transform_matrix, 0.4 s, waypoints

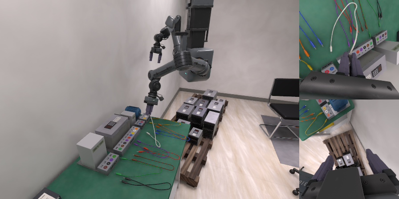R 313 -185 483, 18 5 -98, 61 -79 7, 94. L 467 330 215, 31 32 -90, 84 35 42, 10. Base. Camera 605 1297 817, -14 -88 -45, -99 17 -2
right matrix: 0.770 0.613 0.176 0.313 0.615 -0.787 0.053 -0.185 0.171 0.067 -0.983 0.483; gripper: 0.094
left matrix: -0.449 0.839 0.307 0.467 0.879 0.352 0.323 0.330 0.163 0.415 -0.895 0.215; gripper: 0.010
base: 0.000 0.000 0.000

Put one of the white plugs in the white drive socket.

right matrix: 0.770 0.613 0.176 0.313 0.615 -0.787 0.053 -0.185 0.171 0.068 -0.983 0.483
left matrix: 0.166 0.842 0.513 0.476 0.946 -0.283 0.158 0.318 0.278 0.459 -0.844 0.205; gripper: 0.000
